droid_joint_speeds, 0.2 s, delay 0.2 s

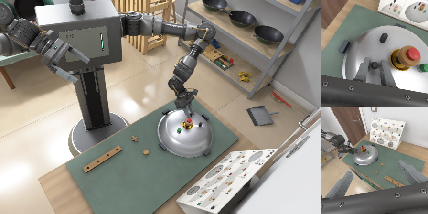R joints 119 40 -63 144 -66 1 -29, 399 -65 1321, 46 69 -56, 85 -53 4, 110. L joints 93 64 -122 124 -54 -54 -16, 498 455 933, 59 27 -76, 42 -91 0, 27. Torso joints 788. Base. Camera 1082 -99 1904, -55 33 -77, 40 91 10

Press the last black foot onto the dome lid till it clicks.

[0.00, 0.01, 0.00, 0.00, 0.00, 0.00, 0.00, 0.00, 0.17, 0.00, 0.04, 0.10, -0.31, 0.09, 0.23, 0.68, 0.000, 0.000, 0.000, 0.00]
